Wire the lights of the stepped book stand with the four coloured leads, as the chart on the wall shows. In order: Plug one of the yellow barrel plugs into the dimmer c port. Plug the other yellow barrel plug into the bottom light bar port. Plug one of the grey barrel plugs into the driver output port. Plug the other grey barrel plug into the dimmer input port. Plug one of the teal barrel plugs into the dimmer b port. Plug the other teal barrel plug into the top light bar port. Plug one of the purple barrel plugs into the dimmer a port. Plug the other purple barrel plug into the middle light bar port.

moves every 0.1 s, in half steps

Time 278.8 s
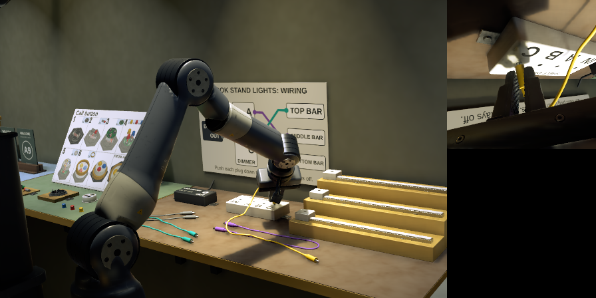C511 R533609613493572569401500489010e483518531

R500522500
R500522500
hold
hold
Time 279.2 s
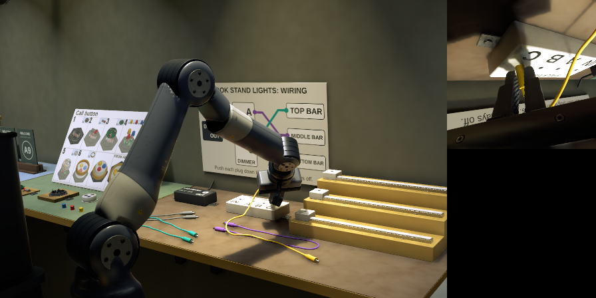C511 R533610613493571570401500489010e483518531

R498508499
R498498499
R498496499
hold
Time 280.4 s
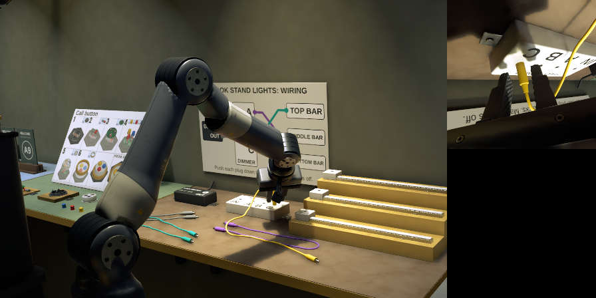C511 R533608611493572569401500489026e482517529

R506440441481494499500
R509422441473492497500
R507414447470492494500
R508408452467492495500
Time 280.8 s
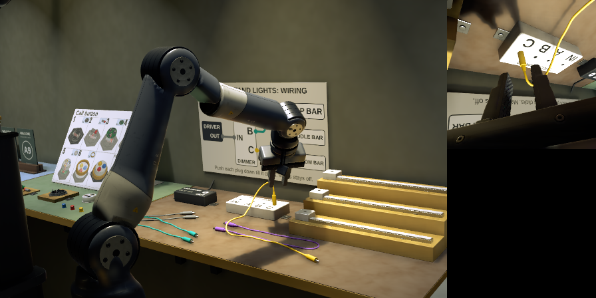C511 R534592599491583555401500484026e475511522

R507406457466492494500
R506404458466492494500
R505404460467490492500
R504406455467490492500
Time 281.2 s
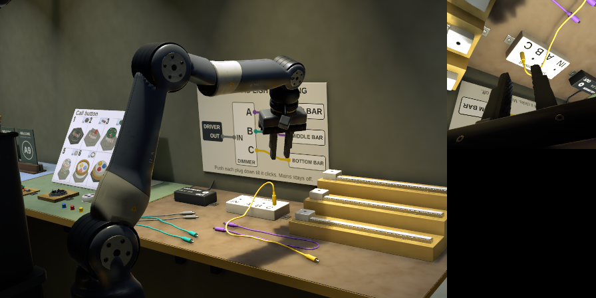C511 R536572590493595532403500477026e472509521

R505412446467492492500
R507424432465492491500
R510444417465490491500
R510472406466490489500
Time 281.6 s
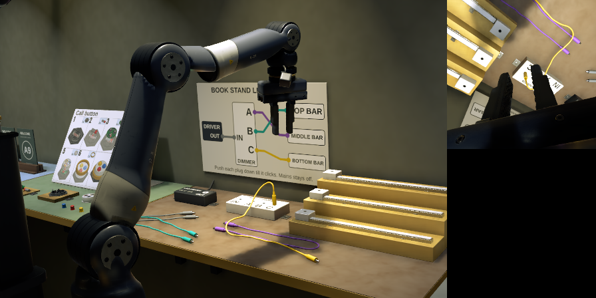C511 R537556576498600507404500471026e471509521

R510504403466490489500
R510536410465490488500
R507564428466490487500
R505580446466490487500
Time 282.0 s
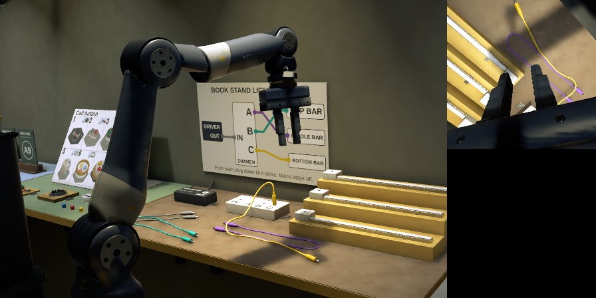C511 R539563557507598482407500464026e467506517

R503590456467490485500
R503594463467490485500
R502594468467490485500
R503592471470490484500
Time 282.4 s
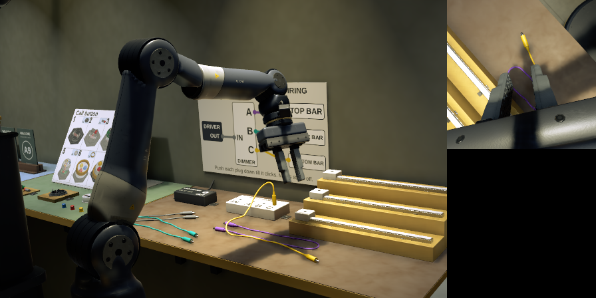C511 R540583549519589459409500458026e467507520

R502594468470490484500
R503586471471492485500
R502576475476492486500
R501558481483494489500
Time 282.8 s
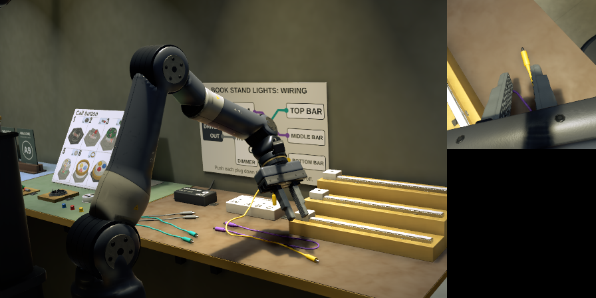C511 R540602543531576443412499452026e471511527

R500542486488496492500
R499524490492496494500
R498512496
R498502499500500500500
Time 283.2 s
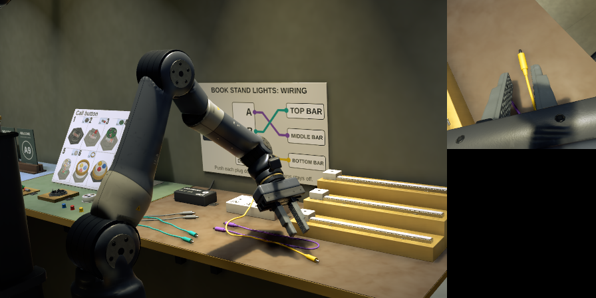C511 R540608541536571439414500449026e473513531

hold
hold
R506510487
R515522474
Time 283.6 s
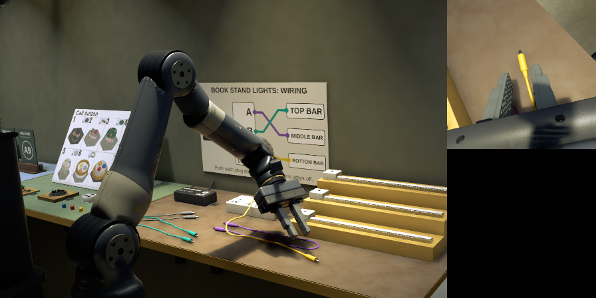C511 R541610539535571439414500450026e474513531

R520530467
R519534465
R513534473
R508530484
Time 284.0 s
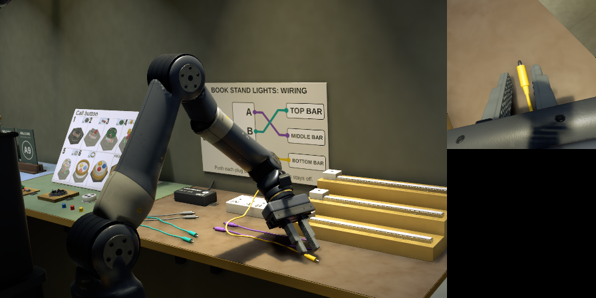C511 R545617533535571439413500450026e478515530

R506522492
R503516492
R501508496
hold
hold
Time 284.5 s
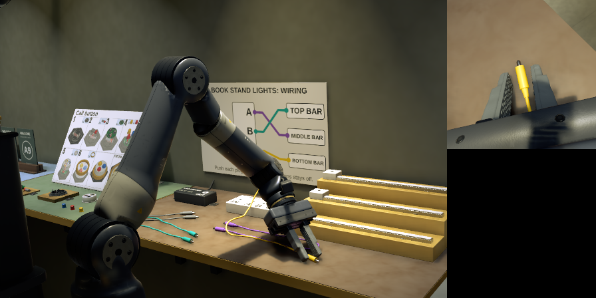C511 R546620532535571439413500450026e480517531

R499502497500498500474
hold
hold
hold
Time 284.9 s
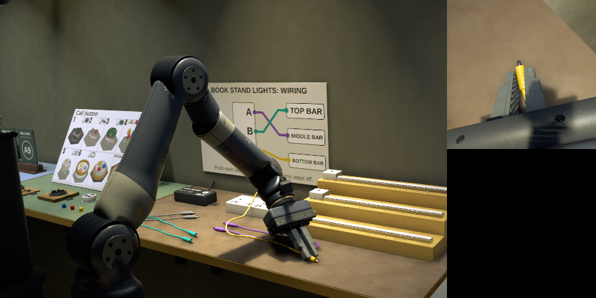C511 R545620532536571439414500449010e480517531

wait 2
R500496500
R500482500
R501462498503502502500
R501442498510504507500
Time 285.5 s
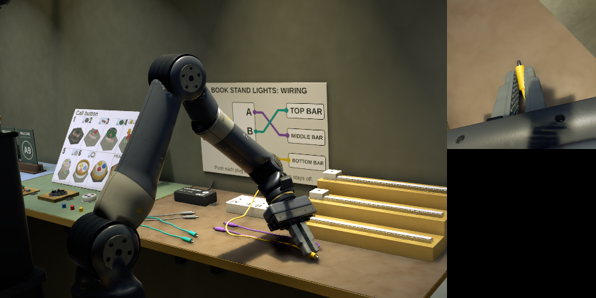C511 R546616532535571439414500449010e478515529

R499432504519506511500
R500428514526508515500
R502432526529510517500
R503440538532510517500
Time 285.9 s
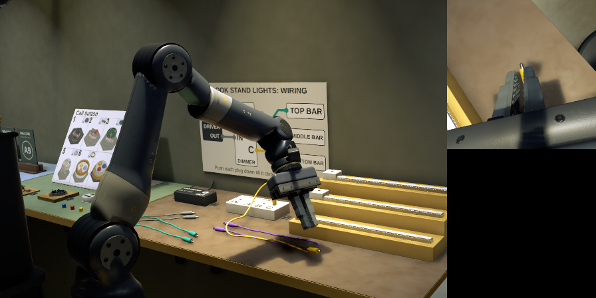C511 R546601535524584452411500454004e472509521

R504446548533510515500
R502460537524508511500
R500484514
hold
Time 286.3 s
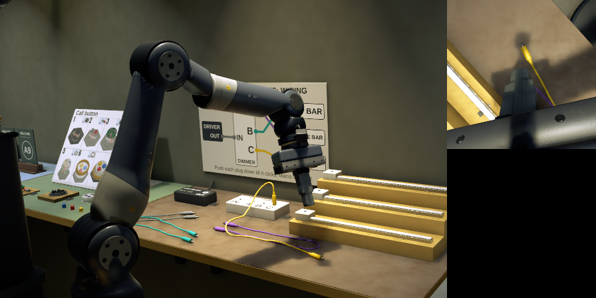C511 R547593543515593466409500459000e472508519

hold
R497506498495496497526
R494516498487492494500
R493528500482490491500
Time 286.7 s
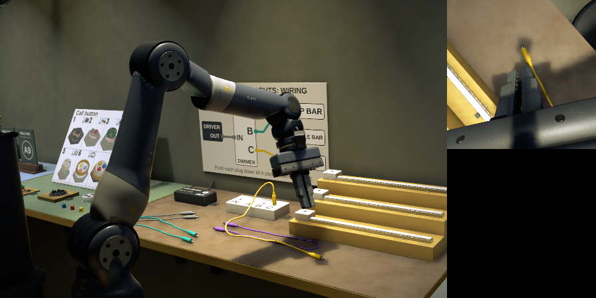C511 R546595542518591462410500456009e472509520

R491536499477488487500
R488538499474486485500
R488538499475484483500
R489534498478486485500
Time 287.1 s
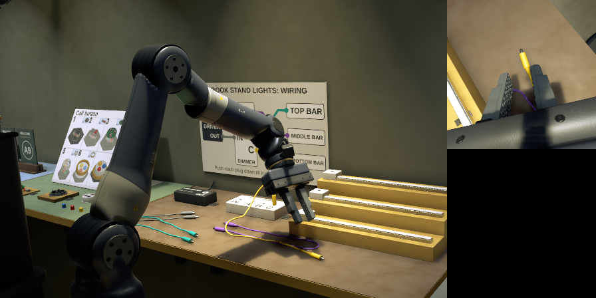C511 R544603542532580449415500447026e472510526

R491528499482490488500
R493522500487492491500
R496514499492494494500
R497508498495496497500
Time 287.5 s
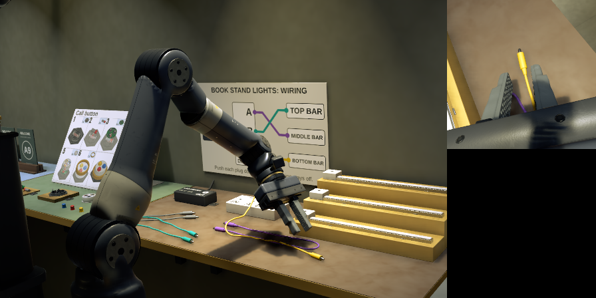C511 R542608542541571443419500442026e472512530

hold
hold
hold
R509508487
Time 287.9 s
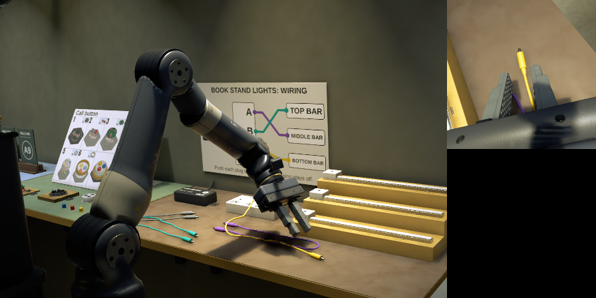C511 R542609542542571443419500441026e472513530

R518520476500502500500
R523532470
R524536468
R518534473
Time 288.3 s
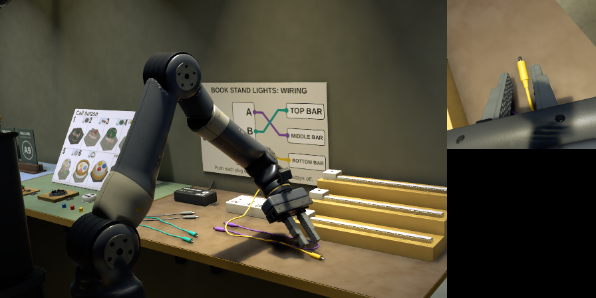C511 R547615536541571442419500442026e477515531

R511528483
R506522492
R503516495
hold
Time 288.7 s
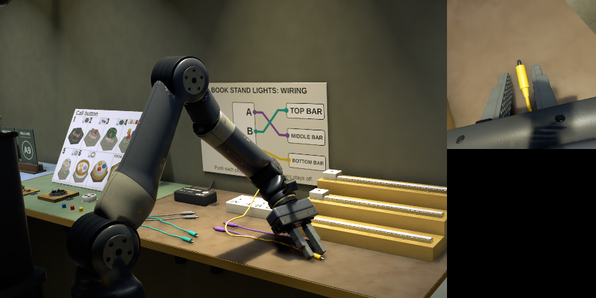C511 R549620534541570442419500442026e480517531

hold
R499504497502500501474
hold
hold
hold
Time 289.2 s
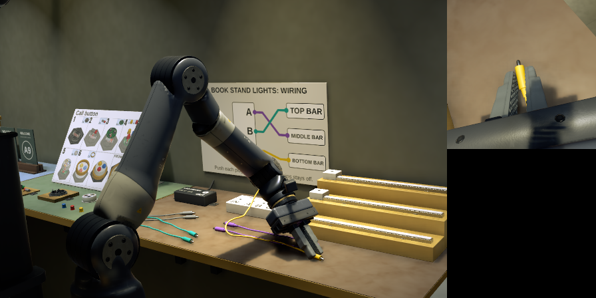C511 R548620534541571442418500442011e480517531

hold
hold
R501496498
R501482498
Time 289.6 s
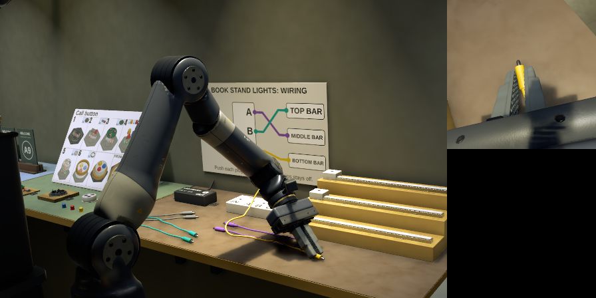C511 R549619534541571443419500442010e480517531

R501462498503502502500
R500442500510504507500
R499432504517508511500
R499428512523510516500
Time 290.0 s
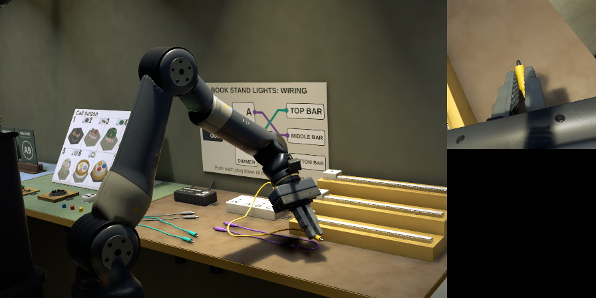C511 R549609535536577447417500444010e475512525

R500432524528512519500
R500440536531512518500
R501446544531512518500
R501450549531512518500
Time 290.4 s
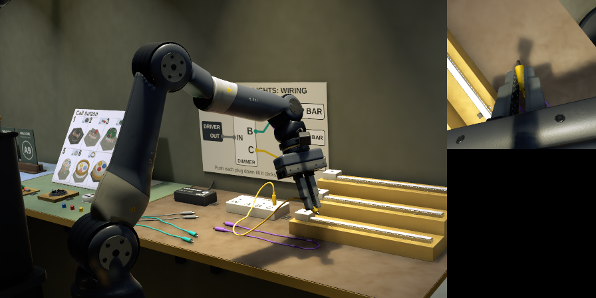C511 R549595542520591464412500452010e473509520

R500450550532512517500
R500450550532512517500
R500450550533512515500
R499452552533512515500
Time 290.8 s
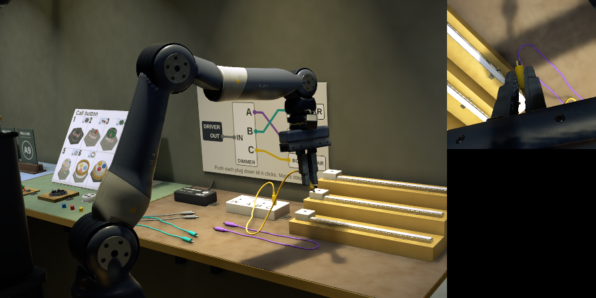C511 R549582555505599489408500461010e475510519

R499450552534512513500
R500450550534512513500
R499450552534512513500
R499450555535512512500
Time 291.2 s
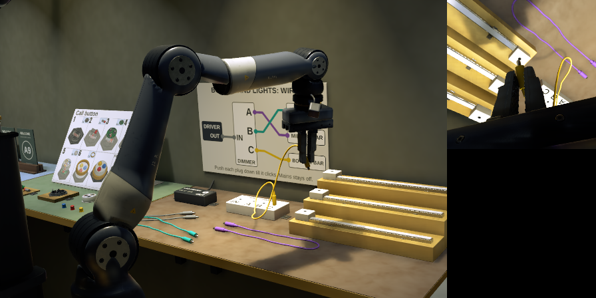C511 R549571567495599515405500470010e478511518

R499458555534512511500
R498472557535512509500
R498504549537512510500
R499544531535512509500
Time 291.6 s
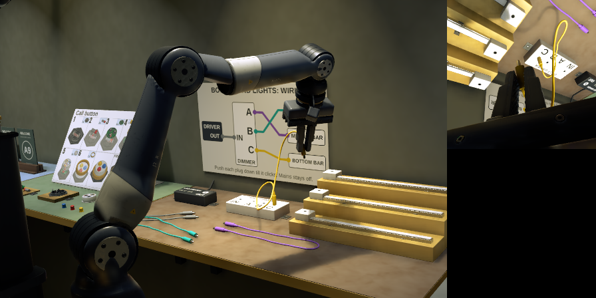C511 R549569579491591540402499478010e479511518

R500570514536512507500
R497576505537512506500
R496574499533512505500
R497570498528510505500
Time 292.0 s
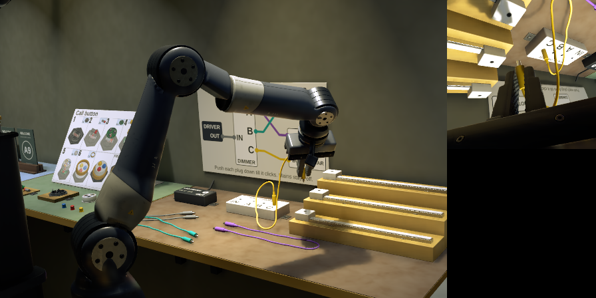C511 R549585580491577563401500487010e480511514

R498558499521506502500
R499546497512504501500
R498528499
R498512499
